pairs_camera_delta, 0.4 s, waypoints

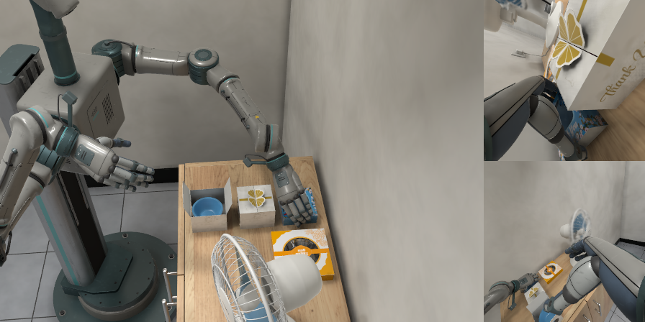R -228 -6 1162, 68 7 73, 57 58 -59, 93, tips 15 -10 122, 21 103 119, 4 105 123, -13 105 119, -28 101 98. L 156 133 1503, 50 59 63, -4 -71 70, 93, tips 15 19 117, 20 -104 119, 4 -95 123, -13 -94 119, -28 -92 103. Camera 1198, -1 -69 -72

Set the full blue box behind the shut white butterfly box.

R: position x=+1 y=+1 z=+0 | L: position x=+0 y=+3 z=+2 rotation rx=+0.4 ry=+0.0 rz=+0.1 thumb thumb_x=+0 thumb_y=+9 thumb_z=-9 index index_x=+1 index_y=-13 index_z=-8 middle middle_x=+0 middle_y=-21 middle_z=-6 ring ring_x=+0 ring_y=-22 ring_z=-6 little little_x=+0 little_y=-17 little_z=-10
